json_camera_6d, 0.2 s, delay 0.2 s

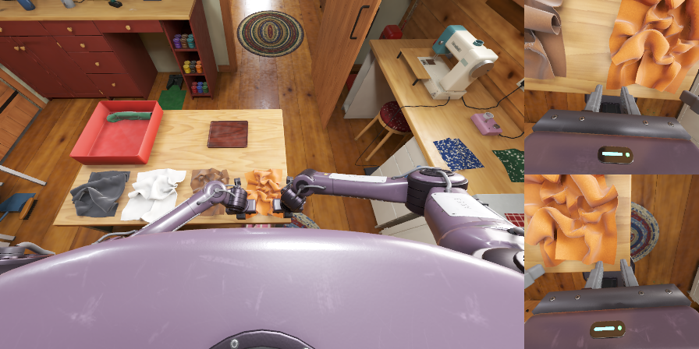R 90 156 803, -6 39 92, 100 -1 7, 31. L -75 161 801, 5 38 92, 100 -5 -3, 33. Base. Head 0 63. Camera 839, 0 -46 -89
{"right": {"position": [0.090, 0.156, 0.803], "rotation": [-0.033, -0.922, 0.385, 0.998, -0.008, 0.065], "gripper": 0.031}, "left": {"position": [-0.075, 0.161, 0.801], "rotation": [-0.035, -0.922, 0.386, 0.998, -0.050, -0.030], "gripper": 0.033}, "base": [0.000, 0.000, 0.000], "head": [-0.001, 1.100]}

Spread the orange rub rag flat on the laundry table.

{"right": {"position": [0.089, 0.162, 0.814], "rotation": [-0.033, -0.922, 0.385, 0.998, -0.008, 0.065], "gripper": 0.031}, "left": {"position": [-0.074, 0.167, 0.813], "rotation": [-0.035, -0.922, 0.386, 0.998, -0.050, -0.030], "gripper": 0.033}, "base": [0.000, 0.000, 0.000], "head": [0.000, 1.099]}
